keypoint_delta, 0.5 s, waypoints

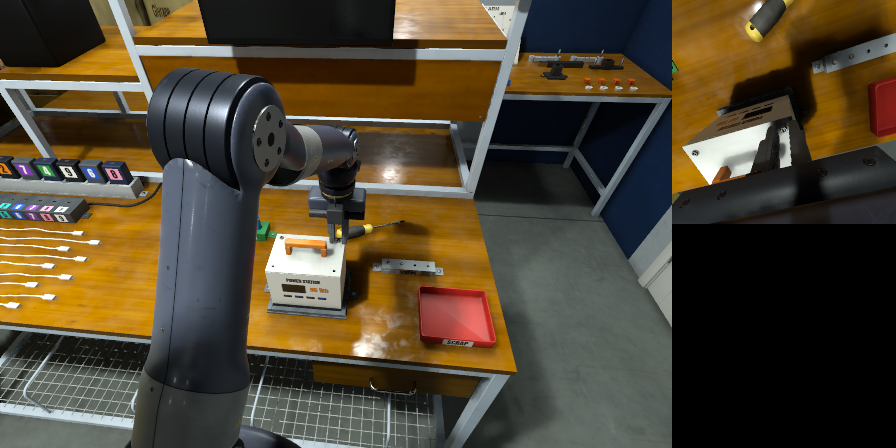R -9 560 557, 0 100 -2, 99 0 -12, 15. Base. Camera 710, -2 68 73, 100 3 0

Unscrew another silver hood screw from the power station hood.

R500501500515499497485499502 B500500500
